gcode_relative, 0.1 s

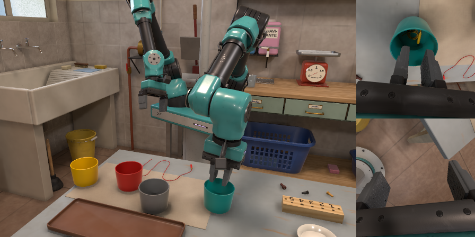R 469 110 147, 32 29 -90, 95 -11 30, 94. L 662 545 91, 1 -9 -100, 24 -97 9, 22. Camera 1199 851 454, -73 -61 -32, -65 76 1

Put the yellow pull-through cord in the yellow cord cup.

T2 G91 G1 X0.9 Y-1.1 Z-17.0
